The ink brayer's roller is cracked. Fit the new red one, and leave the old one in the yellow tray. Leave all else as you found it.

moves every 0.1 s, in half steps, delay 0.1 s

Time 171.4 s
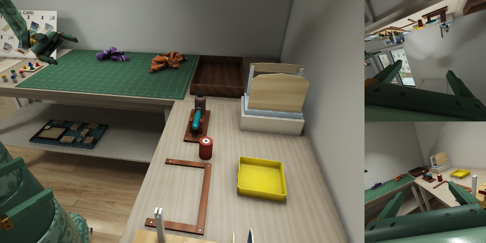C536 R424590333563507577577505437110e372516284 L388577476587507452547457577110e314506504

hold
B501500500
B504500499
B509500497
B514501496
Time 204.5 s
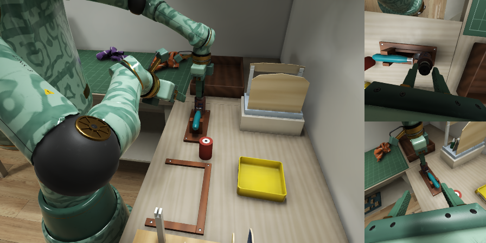C536 R489592412537562569588500453075e468548302 L514617460500600500548500588035e457540498

L500500500500562500500
L500498500500528500500
hold
hold
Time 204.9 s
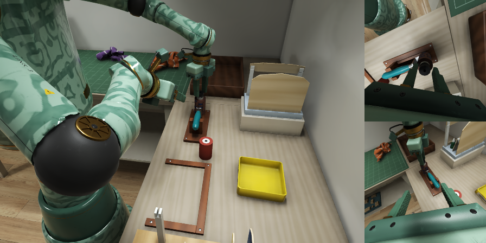C536 R489592412537562569588500453075e468548302 L514617460500600500570500571035e457540498

L497500501500500500485
hold
hold
L500500500
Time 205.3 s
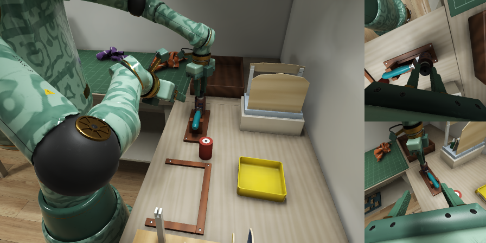C536 R489592412537562569588500453075e468548302 L514617460500600500571500571025e456540498

L500500500500482500494
L500500500500452500500e504490502
L500500500500422500500
L500500500500402500500
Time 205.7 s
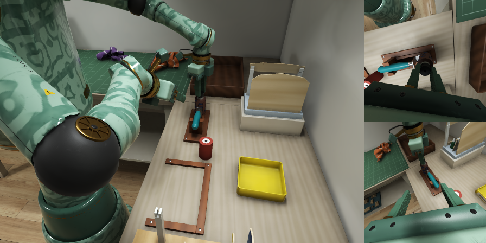C536 R489592412537562569588500453075e468548302 L514617460500600500543500590024e457539498

L500500500500394500500
L500500500500392500500
L500500500500390500500e505484498
L499500502500390500500
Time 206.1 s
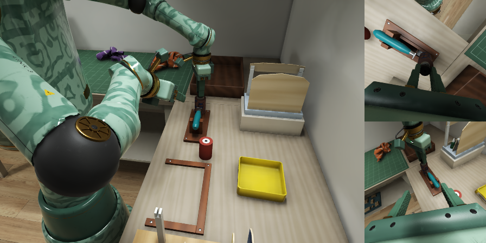C536 R489592412537562569588500453075e468548302 L514617460500600500463500593024e458537498

L499500502500390500500
L499500502500390500500
L500500500500390500500
L498500499500390500500
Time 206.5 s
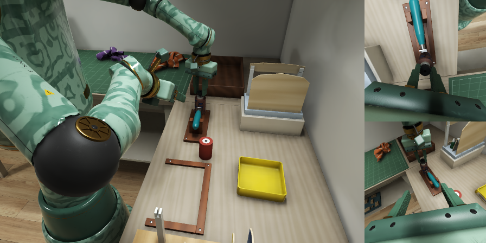C536 R489592412537562569588500453075e468548302 L514617460500600500406500535024e459535498

L498500499500390500500e505486498
L500500500500390500500
L499500502499390502500
L497500501497390501500
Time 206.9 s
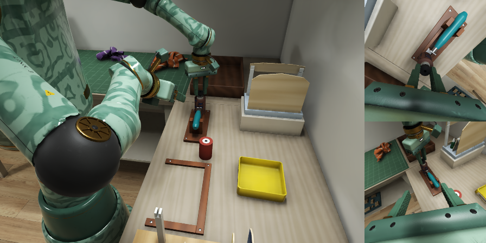C536 R489592412537562569588500453075e468548302 L514617460500600500411500454024e460533497

L497500501500390500500e504484497
L498500499499390502500
L498500499499390502500
L498500499499390502500
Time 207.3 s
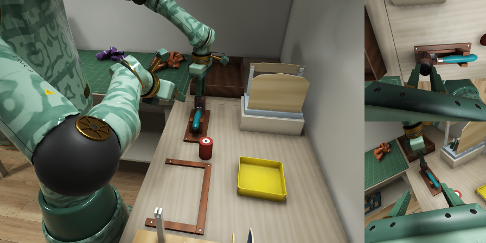C536 R489592412537562569588500453075e468548302 L514617460500600500475500403024e461530497

L498500499499390502500e505482494
L498500499500390500500
L496500498500390500500
L496500498499390502500
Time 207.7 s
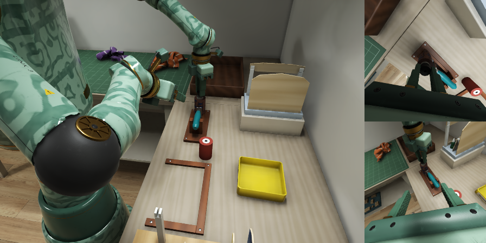C536 R489592412537562569588500453075e468548302 L514617460500600500555500416024e462526496

L498500499499390502500e508482488
L498500499500390500500
L498500499502398501500
L498500499502412501500
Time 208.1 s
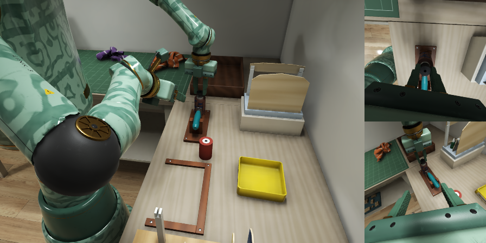C536 R489592412537562569588500453075e468548302 L514617460500600500598500482024e463522494

L498500499500438500500
L498500499500470500500
hold
hold
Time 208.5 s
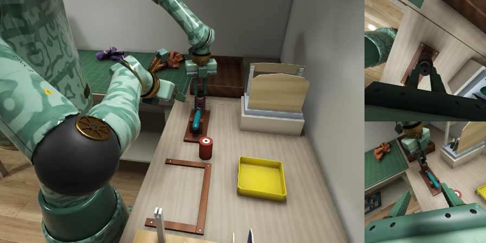C536 R489592412537562569588500453075e468548302 L514617460500600500599500511024e463521493

L498500499500502500511
hold
hold
hold
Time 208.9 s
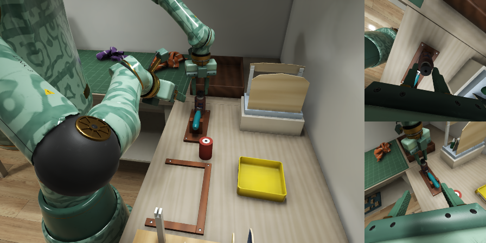C536 R489592412537562569588500453075e468548302 L514617460500600500599500510035e463521493

L500498500500504500500
L500498500500530500500
L500500500500560500500
L500500500500584500500e498510504
L499498502500600500500
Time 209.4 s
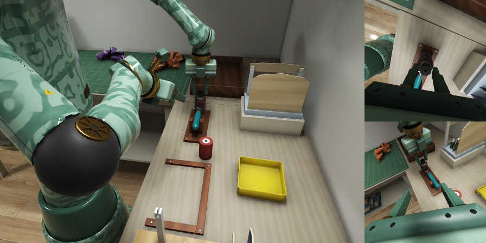C536 R489592412537562569588500453075e468548302 L514617460500600500598500479035e463523494

L500498500500608500500
L498500499500610500500
L500500500500610500500
L500500500500610500500e496512505
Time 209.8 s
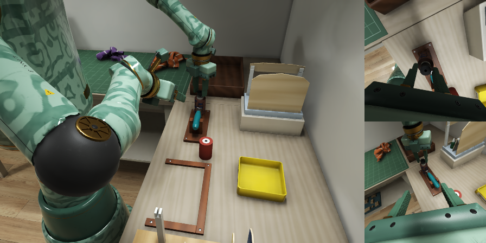C536 R489592412537562569588500453075e468548302 L514617460500600500552500414035e461527496

L500500500501610498500
L498498499501610498500
L498498499500610500500
L500500500500610500500
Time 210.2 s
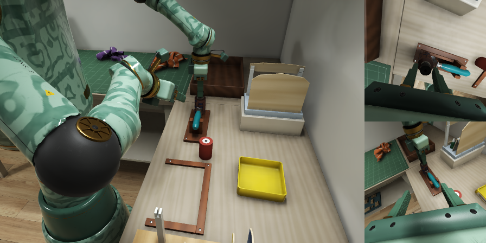C536 R489592412537562569588500453075e468548302 L514617460500600500471500404035e460530497

L500500500500610500500e497510501
L500498500500610500500
L500498500501610498500
L497500501501610498500
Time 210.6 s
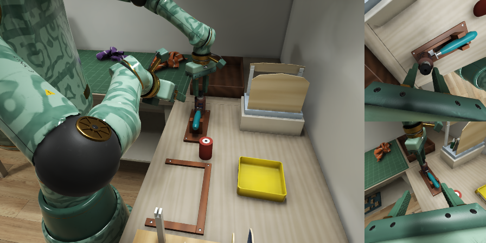C536 R489592412537562569588500453075e468548302 L514617460500600500409500458035e459533498

L498500499500610500500
L500500500500610500500e498506499
L500500500500610500500
L500498500501608498500
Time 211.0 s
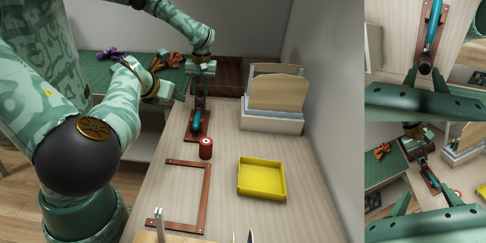C536 R489592412537562569588500453075e468548302 L514617460500600500408500539035e458535498

L498500499501608498500
L498500499500610500500
L500498500500610500500
L500498500500608500500e497504501
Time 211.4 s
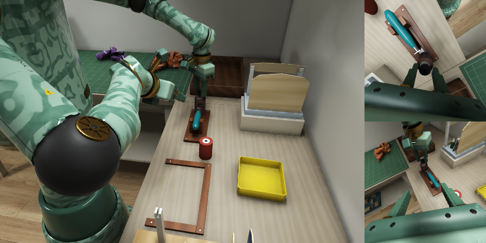C536 R489592412537562569588500453075e468548302 L514617460500600500467500594035e457538498

L500500500500594500500
L500500500500574500500
L500500500500542500500
hold
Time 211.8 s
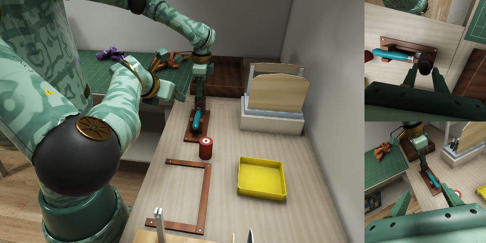C536 R489592412537562569588500453075e468548302 L514617460500600500529500596035e457539498

L498498499
L498498499501500498485
hold
hold
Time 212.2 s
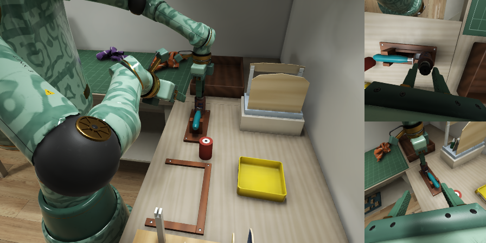C536 R489592412537562569588500453075e468548302 L514617460500600500532500595026e457539498

hold
L500500500497494501500
L500500500497470501493
L498500499500440500504
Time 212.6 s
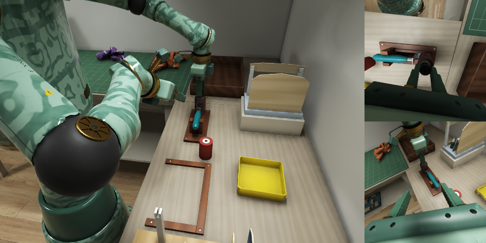C536 R489592412537562569588500453075e468548302 L514617460500600500527500596026e457539498

L498500499500414500500
L498500499500398500500e504486500
L499500502500392500500
L499500502498390499500
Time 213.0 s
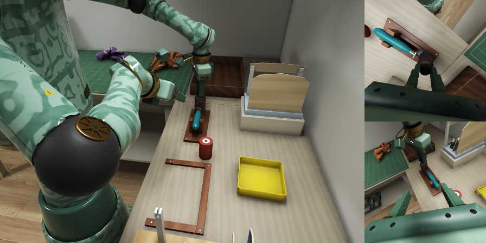C536 R489592412537562569588500453075e468548302 L514617460500600500461500592026e458537498

L500500500500390500500
L500500500500390500500e506486496
L500500500500390500500
L499500502500392500500
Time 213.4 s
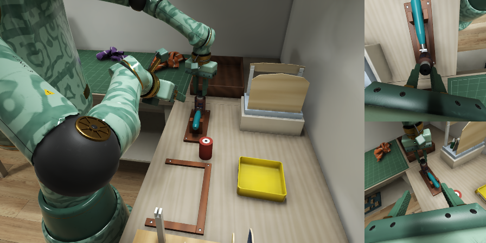C536 R489592412537562569588500453075e468548302 L514617460500600500406500533026e459534498

L499500502498390499500
L499500502500390500500
L500500500500390500500e507484494
L500500500500390500500
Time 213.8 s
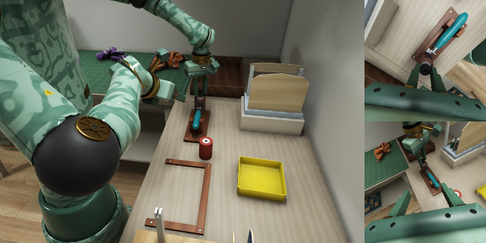C536 R489592412537562569588500453075e468548302 L514617460500600500412500452026e460532497

L498500499500390500500
L498500499500390500500
L500500500500390500500e504484495
L500500500500390500500
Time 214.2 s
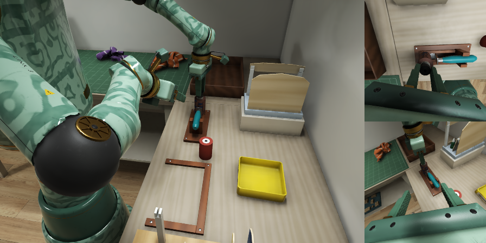C536 R489592412537562569588500453075e468548302 L514617460500600500477500403026e461529497

L498500499500390500500
L497500501500390500500e504482495
L498500499500390500500
L498500499499390502500
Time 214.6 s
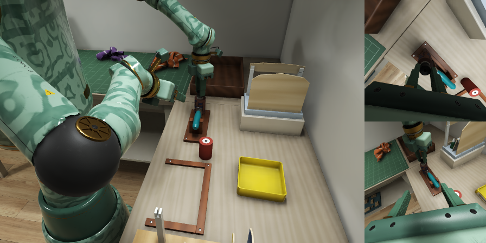C536 R489592412537562569588500453075e468548302 L514617460500600500557500418026e462526495

L498500499499390502500
L498500499500394500500e508480488
L498498499500408500500
L498498499500426500500
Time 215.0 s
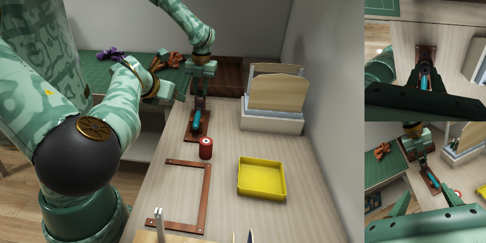C536 R489592412537562569588500453075e468548302 L514617460500600500599500484026e463522493

L500494500500456500500
L499490502
L499490502
hold
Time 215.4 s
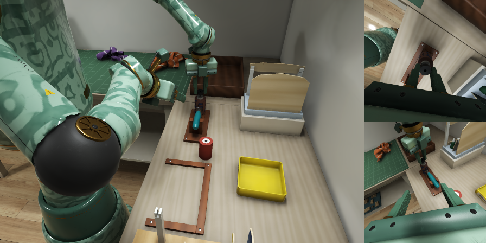C536 R489592412537562569588500453075e468548302 L514615460500600500599500511026e463520494

hold
hold
L498494499
L496486503
L487478514500506500500
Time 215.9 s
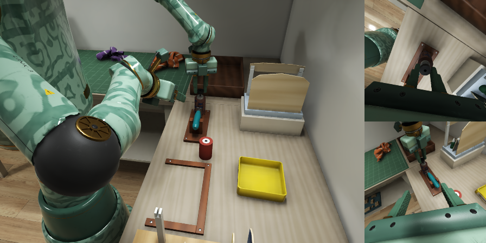C536 R489592412537562569588500453075e468548302 L514614460500600500599500511026e463519494

L475476530500512500500
L458482551499518502500
L445494567499524502500
L440508571500530500500
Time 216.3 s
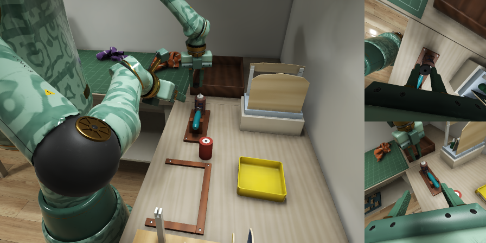C536 R489592412537562569588500453075e468548302 L507610469500600500600500500026e457515506

L444522569500532500500e449518567
L456544552501532503500e462536544
L471564535502530501500
L485576517500528500500
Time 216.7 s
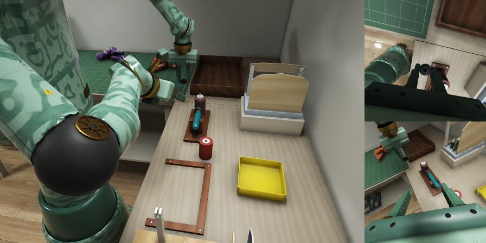C536 R489592412537562569588500453075e468548302 L496618482499600500597500476026e449521516

L495580506500524500500
L499578502501522498500
L500572500501520498500
L500556500501514498500
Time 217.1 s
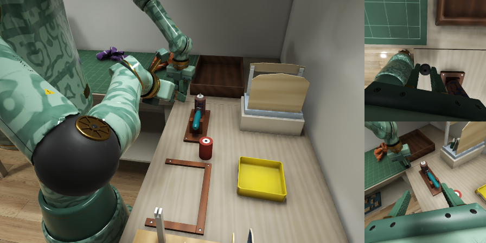C536 R489592412537562569588500453075e468548302 L495635483499600500591501458026e450533512

L500538500501508498500
L499520497
L498510499
hold
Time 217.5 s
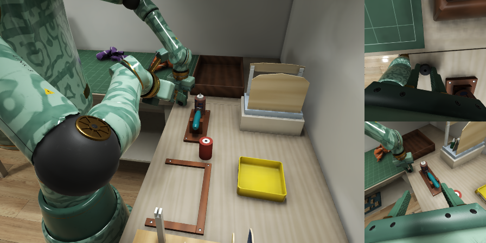C536 R489592412537562569588500453075e468548302 L495643483500600500589500454026e450538510

L500500500
hold
hold
L500500500500500500512
hold
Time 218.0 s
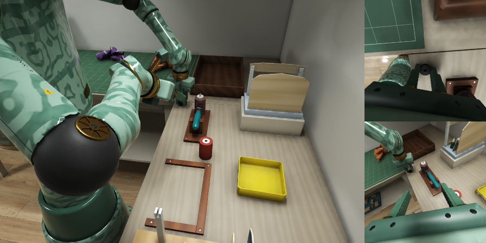C536 R489592412537562569588500453075e468548302 L495643483500600500589500454027e450538510

hold
hold
L498492499
L498478499
L500456500
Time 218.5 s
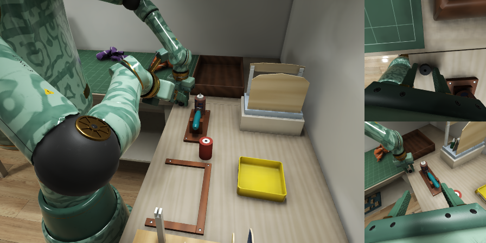C536 R489592412537562569588500453075e468548302 L495642483500600500589500454038e450536511

L500430500e498448523
L501414498e494438526
L500408496499500502500e491442524
L509412486e497446512
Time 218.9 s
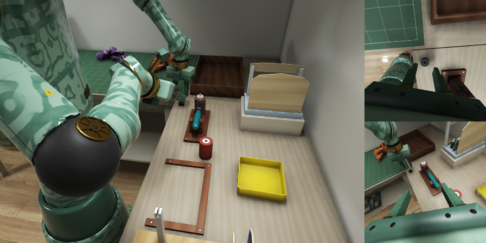C536 R489592412537562569588500453075e468548302 L495626483500600500589500454038e448524516

L522422471
L537442453
L548464439
L555482433
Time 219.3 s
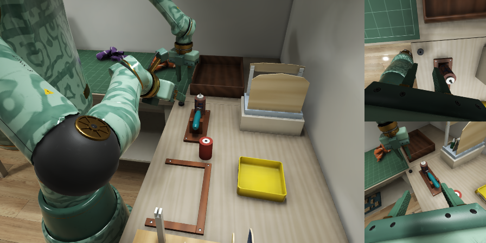C536 R489592412537562569588500453075e468548302 L501611475500600500589500454038e454518510

L554496432
L548500441
L533502458
L517500477
